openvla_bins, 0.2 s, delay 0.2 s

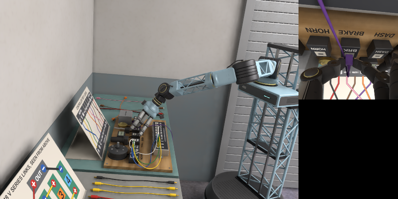R -80 151 1756, -67 72 19, 5 29 -95, 11, tips 0 -17 175, 30 106 171, 0 18 177, -30 94 176. Base. Camera 1612, 8 -94 -32

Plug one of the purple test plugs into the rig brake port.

128 128 128 128 128 128 0 128 128 128 128 128 128 128 128 128 128 128 128 128 128 128
